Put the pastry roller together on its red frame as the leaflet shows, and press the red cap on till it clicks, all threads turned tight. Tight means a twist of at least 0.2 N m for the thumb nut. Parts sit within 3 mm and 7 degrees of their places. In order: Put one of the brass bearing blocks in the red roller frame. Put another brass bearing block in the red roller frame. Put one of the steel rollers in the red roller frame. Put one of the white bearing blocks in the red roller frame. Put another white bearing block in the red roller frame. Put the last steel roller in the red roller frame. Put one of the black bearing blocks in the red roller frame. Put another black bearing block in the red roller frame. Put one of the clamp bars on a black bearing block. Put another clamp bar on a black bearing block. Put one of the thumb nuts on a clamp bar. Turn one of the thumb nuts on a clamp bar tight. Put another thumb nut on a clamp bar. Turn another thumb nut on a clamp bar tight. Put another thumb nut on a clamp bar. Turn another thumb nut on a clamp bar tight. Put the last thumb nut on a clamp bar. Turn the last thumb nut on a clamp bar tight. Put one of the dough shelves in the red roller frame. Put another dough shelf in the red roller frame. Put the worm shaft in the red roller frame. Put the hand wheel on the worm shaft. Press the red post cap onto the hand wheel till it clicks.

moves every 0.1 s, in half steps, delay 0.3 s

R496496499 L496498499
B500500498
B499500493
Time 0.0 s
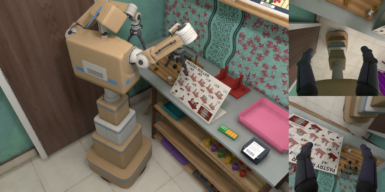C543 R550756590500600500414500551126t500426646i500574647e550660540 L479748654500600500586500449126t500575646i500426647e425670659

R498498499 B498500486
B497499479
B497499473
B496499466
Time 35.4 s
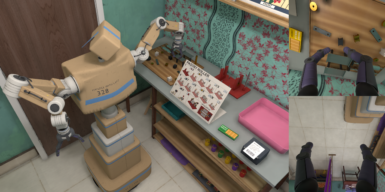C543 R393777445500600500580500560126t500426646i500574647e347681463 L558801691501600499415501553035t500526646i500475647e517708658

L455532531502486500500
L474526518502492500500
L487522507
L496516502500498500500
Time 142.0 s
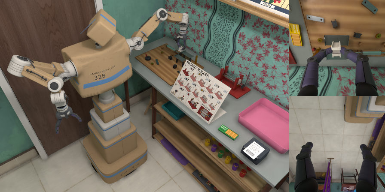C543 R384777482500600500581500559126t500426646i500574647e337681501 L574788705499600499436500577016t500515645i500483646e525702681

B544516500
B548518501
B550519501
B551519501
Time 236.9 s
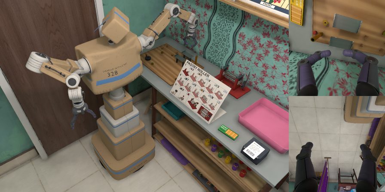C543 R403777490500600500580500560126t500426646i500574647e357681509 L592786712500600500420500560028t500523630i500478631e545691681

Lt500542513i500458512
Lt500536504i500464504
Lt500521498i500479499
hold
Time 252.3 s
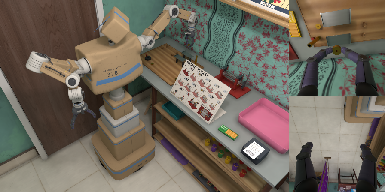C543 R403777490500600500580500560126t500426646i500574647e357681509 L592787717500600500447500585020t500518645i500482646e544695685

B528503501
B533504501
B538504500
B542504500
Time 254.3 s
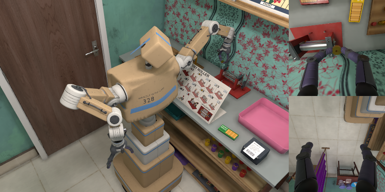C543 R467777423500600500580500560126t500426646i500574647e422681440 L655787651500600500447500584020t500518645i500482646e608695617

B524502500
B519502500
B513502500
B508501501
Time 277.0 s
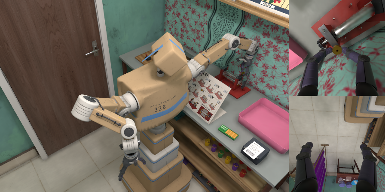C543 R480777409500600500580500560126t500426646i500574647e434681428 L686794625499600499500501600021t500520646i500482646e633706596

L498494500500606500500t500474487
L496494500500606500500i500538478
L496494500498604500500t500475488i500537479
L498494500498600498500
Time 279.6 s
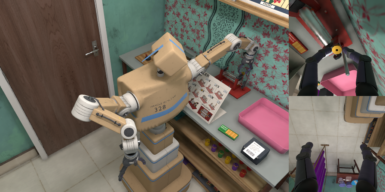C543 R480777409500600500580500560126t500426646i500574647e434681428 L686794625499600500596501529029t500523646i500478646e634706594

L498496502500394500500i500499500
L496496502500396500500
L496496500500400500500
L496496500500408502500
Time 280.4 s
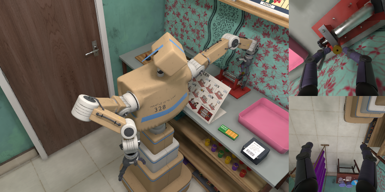C543 R480777409500600500580500560126t500426646i500574647e434681428 L686793625500600499481501598031t500524646i500476647e633707597

hold
hold
L498496500500504500500t500496500i500505500
L498496500500510500500
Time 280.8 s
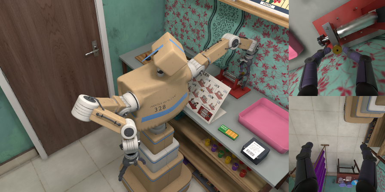C543 R480777409500600500580500560126t500426646i500574647e434681428 L686793625500600499475501597031t500524646i500476647e633706596

L496496500500534500500t500496500i500505500
L496496500500562500500t500497499i500505498
L498496500500584500500t500484494i500523490
L498498500500596500500t500473487i500538478
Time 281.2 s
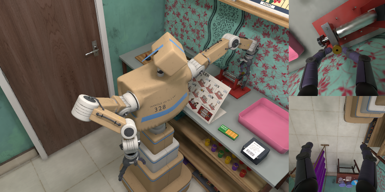C543 R480777409500600500580500560126t500426646i500574647e434681428 L686793625500600499487501599025t500521646i500480647e633706596

L496496500498602498500t500469483i500542473
L496496500498604498500t500471484i500540474
L498496500500604500500t500470484i500540475
L498494500500602500500t500472486i500539477
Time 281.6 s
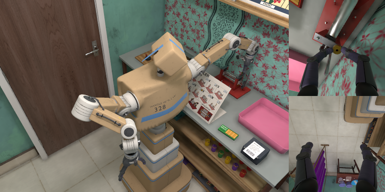C543 R480777409500600500580500560126t500426646i500574647e434681428 L686793625499600499553501585018t500519645i500484645e633705595

L498496500500604500500i500538477
L498496500500600500500t500473486
L498496500500592500500t500474487i500537478
L498496500498574498500
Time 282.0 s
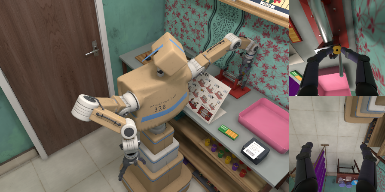C543 R480777409500600500580500560126t500426646i500574647e434681428 L686793625499600500595501533018t500518645i500483645e634705594

L496496500498544498500t500475488i500536480
hold
L498496498500502500500
hold
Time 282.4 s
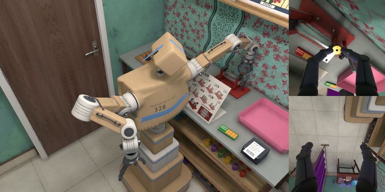C543 R480777409500600500580500560126t500426646i500574647e434681428 L686793625499600500596501472018t500518645i500483645e635707593

Li500535480
Lt500481492i500528487
L498496500500496500500t500494498i500510497
L498496500500490500500t500501500i500499500
L496496500500466500500t500503500i500497500
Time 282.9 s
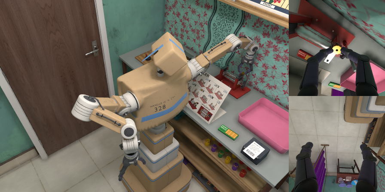C543 R480777409500600500580500560126t500426646i500574647e434681428 L686793625499600501595501469018t500518645i500483645e635707592

L496496500500438500500t500503500
L498496500500416498500
L498496500500400498500
L496496502500396500500
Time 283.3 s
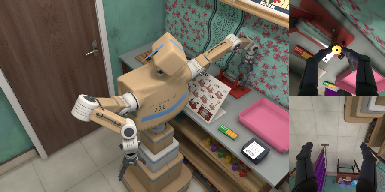C543 R480777409500600500580500560126t500426646i500574647e434681428 L686793625499600500600501493025t500521645i500480646e635706593

L496498502500396500500i500499500
L498498500500396500500t500501500i500498500
L498498500500396500500i500497500
L496496500500396500500t500501500
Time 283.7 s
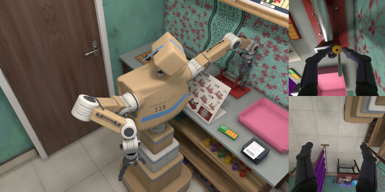C543 R480777409500600500580500560126t500426646i500574647e434681428 L686793625499600499577501563026t500522645i500479646e633705594

L496496500500396500500t500501501
L496498500500410500500t500501501
L496498502500426502500t500501501
L496496502500456502500
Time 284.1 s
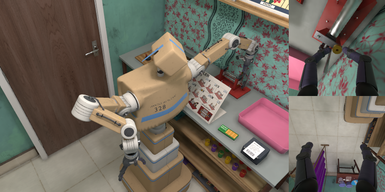C543 R480777409500600500580500560126t500426646i500574647e434681428 L686793625500600499520501598030t500523645i500477646e633705596

hold
hold
Lt500494500i500504501
L498496500500510500500
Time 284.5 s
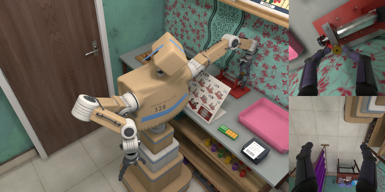C543 R480777409500600500580500560126t500426646i500574647e434681428 L686794625500600499475501597031t500524646i500476646e633707597

L498496500500534498500
L498496500500562498500t500496498i500504498
L498496500500586500500t500489495i500515494
L498496500500598500500t500482493i500523490
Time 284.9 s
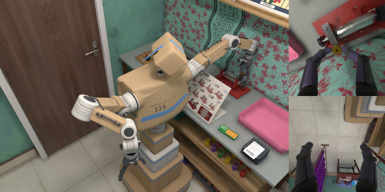C543 R480777409500600500580500560126t500426646i500574647e434681428 L686794625500600499481501598025t500521647i500479647e633707597

L498496500500604500500t500476489i500529485
L496496500500604498500t500473486i500535480
L496496500500604498500t500474487i500534481
L496496498500602500500
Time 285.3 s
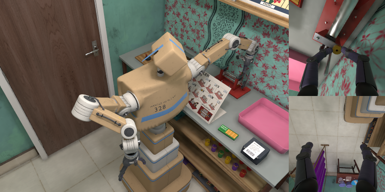C543 R480777409500600500580500560126t500426646i500574647e434681428 L686794625499600499553501585019t500518645i500482645e633706595

L496496498500606500500i500534482e511512489
L496496500498604500500t500475488
L496494500498592500500
L496496500498574500500
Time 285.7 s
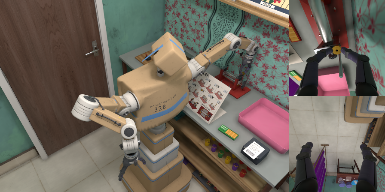C543 R480777409500600500580500560126t500426646i500574647e434681428 L686794625499600500597501523018t500517645i500482645e635706593

L496496500500544500500
Lt500478490i500530485
Lt500484494i500522491
hold
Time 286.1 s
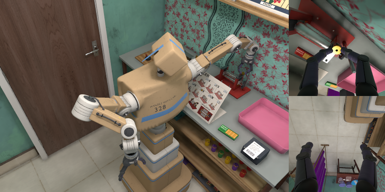C543 R480777409500600500580500560126t500426646i500574647e434681428 L686794625499600500596501471018t500517645i500482645e635708593

Lt500487495i500518493
L496496500500498498500t500495498i500507498
L496496500500490498500t500501500i500499500
L496496500500466500500t500503500i500497500
L498496500500440500500i500497500
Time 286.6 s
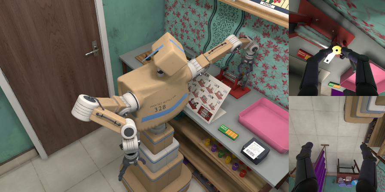C543 R480777409500600500580500560126t500426646i500574647e434681428 L686794625499600501595501469020t500518646i500482646e636708593

L498496500500416500500
L498496500500402500500
L498496500500396500500
L498496502500394500500
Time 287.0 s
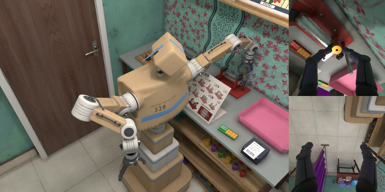C543 R480777409500600500580500560126t500426646i500574647e434681428 L686794625499600500600501501026t500522646i500479646e635707593

L496496502500396500500t500502500i500499500
L496498500500396500500
L496496500502396500500i500499500
L496496500502398500500t500501500i500499500
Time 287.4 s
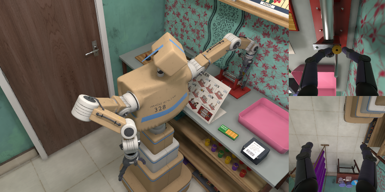C543 R480777409500600500580500560126t500426646i500574647e434681428 L686794625499600499563501577027t500522646i500478646e633706595

L498496500500410500500
L498498500500426500500i500499500
L496498502500456500500
hold
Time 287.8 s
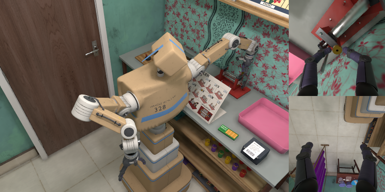C543 R480777409500600500580500560126t500426646i500574647e434681428 L686794625500600499502501600030t500524646i500477646e633705596

hold
Lt500501500
L498496500t500496500i500504500
L498496500500502500500
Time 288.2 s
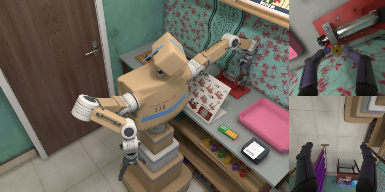C543 R480777409500600500580500560126t500426646i500574647e434681428 L686794625500600499475501597031t500524646i500477646e632706597

L498496500500510500500
L496496500500534500500t500501500i500501500
L496496500500562500500t500492497i500511496
L498496500500584500500t500481493i500526489
L498498500500598500500t500472487i500537480
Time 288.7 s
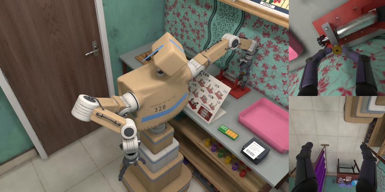C543 R480777409500600500580500560126t500426646i500574647e434681428 L686794625500600499478501598025t500521646i500480646e633706596

L498496500500602498500t500469484i500540475
L498496500498604498500t500468482i500543472
L498496500500602500500t500470483i500540474
L496496500500602500500t500472485i500539476
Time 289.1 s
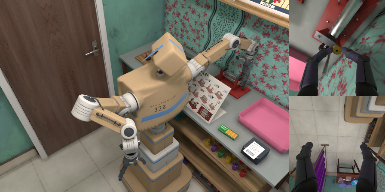C543 R480777409500600500580500560126t500426646i500574647e434681428 L686794625499600500545501589019t500519645i500483645e633705595

L496496500500604500500
L498496500500604500500
L498496500498590500500
L496496500498574498500
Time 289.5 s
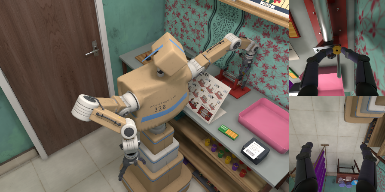C543 R480777409500600500580500560126t500426646i500574647e434681428 L686794625499600500595501532018t500518645i500483645e634706593

L496496500500546498500
Lt500475487i500536478
Lt500480491i500529485
Lt500486495i500521491
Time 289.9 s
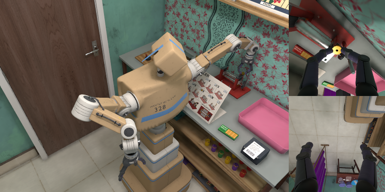C543 R480777409500600500580500560126t500426646i500574647e434681428 L686794625499600500596501471018t500518645i500483645e635707592

Lt500489496i500517493
L498496500500498500500t500496498i500506498
L498496500500490500500t500501500i500499500
L498496500500466500500t500503500i500498500
L498496500500438500500
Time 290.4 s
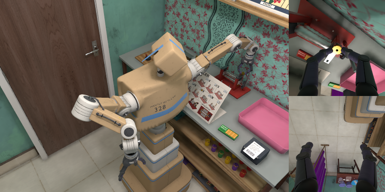C543 R480777409500600500580500560126t500426646i500574647e434681428 L686794625499600501595501469020t500519645i500483645e635707592

L496496500500416500500
L496496500500404498500
L498496502500396498500
L498496502500394500500i500499500
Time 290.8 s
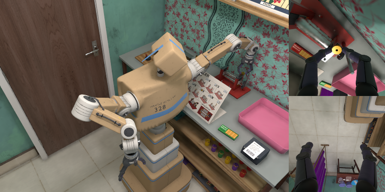C543 R480777409500600500580500560126t500426646i500574647e434681428 L686794625499600500600501494026t500522645i500479646e635706593

L498496500500396500500t500501501i500498501
L496496500500396500500i500498501
L496496500500394500500t500501500
L496496500500400500500t500501500i500498500
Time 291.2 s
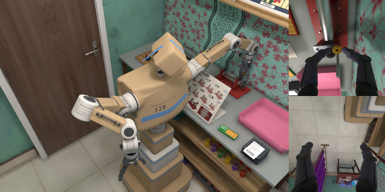C543 R480777409500600500580500560126t500426646i500574647e434681428 L686794625499600499577501563026t500522645i500479645e633705594

L496498500500408500500
L496498502500426502500t500501500
L498496502500458502500e502502496
L498496500500486500500
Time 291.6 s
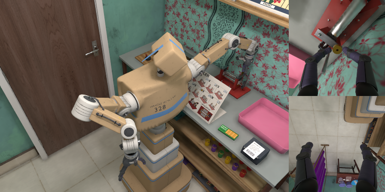C543 R480777409500600500580500560126t500426646i500574647e434681428 L686794625500600499502501600030t500523646i500477646e632706597

hold
hold
L496496502500504500500t500496500i500504500
L496496502500510500500
